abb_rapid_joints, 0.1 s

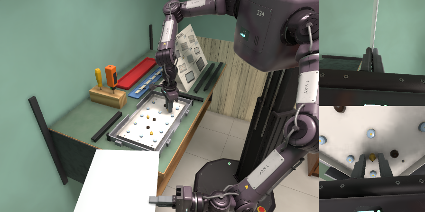R joints 75 41 -110 102 -62 -18 146, 401 -171 25, 0 0 -100, 4 -100 0, 26. L joints 36 43 -96 47 59 14 -1, 627 336 69, 94 -34 0, 0 0 100, 1. Torso joints 867. Base. Camera 723 747 755, -23 -77 -59, -96 29 -1
T_ROB_R: MoveAbsJ [74.7,41.0,-109.9,101.5,-62.4,-17.5,146.0], vmax, fine, tool0;
T_ROB_R: g_MoveTo 25.8;
T_ROB_L: MoveAbsJ [35.5,42.5,-96.3,46.7,58.9,13.7,-1.0], vmax, fine, tool0;
T_ROB_L: g_MoveTo 1.4;
Set_torso [867.5];
Set_base [0.0,0.0,0.0];

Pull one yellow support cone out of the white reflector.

T_ROB_R: g_MoveTo 0.0;
T_ROB_L: MoveAbsJ [35.3,42.1,-96.0,46.1,59.4,14.0,-0.8], vmax, fine, tool0;
T_ROB_L: g_MoveTo 0.0;
